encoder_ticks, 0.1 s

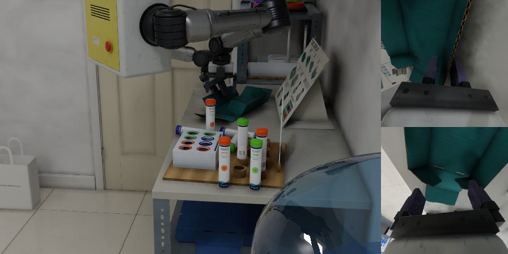R joints 93 7 -116 104 87 -65 44, 413 40 968, 0 0 -100, 80 -60 0, 94. L joints 49 48 -72 103 69 -51 -104, 511 172 897, 24 -48 -85, -38 76 -53, 30. Torso joints 415. Base. Camera -742 -1607 1528, 49 80 -34, 85 -53 0
3111,2133,731,3234,3034,1312,2543,94,2603,2593,1230,3216,2831,1466,859,30,415,0,0,2048

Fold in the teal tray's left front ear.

3111,2132,731,3234,3034,1312,2543,94,2599,2581,1227,3202,2824,1471,857,30,415,0,0,2048
